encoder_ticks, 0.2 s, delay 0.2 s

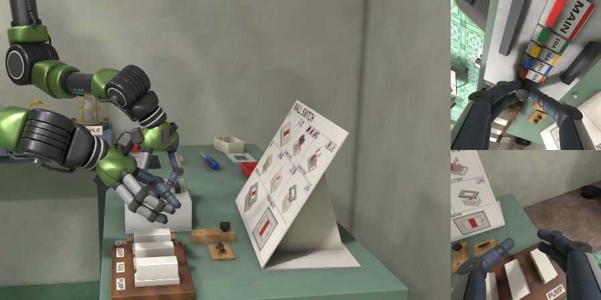R joints 12 -5 90 62 -59 35, 601 -220 143, 82 0 -57, 0 -100 0, 37, tips 0 -28 145, 12 27 146, -12 26 146. L joints -27 2 89 149 70 77, 504 40 90, 7 -20 -98, 76 65 -8, 12, tips 0 13 144, 12 -16 146, -12 -18 146. Torso joints 823. Base. Camera 888 -1169 468, -19 96 -22, 98 20 2
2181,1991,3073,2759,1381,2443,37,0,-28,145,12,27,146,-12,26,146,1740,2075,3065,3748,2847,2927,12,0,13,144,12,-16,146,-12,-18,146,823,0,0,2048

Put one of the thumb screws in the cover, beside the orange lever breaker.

2181,1991,3073,2759,1381,2443,38,0,-28,145,12,27,146,-12,27,146,1691,2099,3040,3654,2936,3017,19,0,17,145,12,-20,146,-12,-22,147,823,0,0,2048
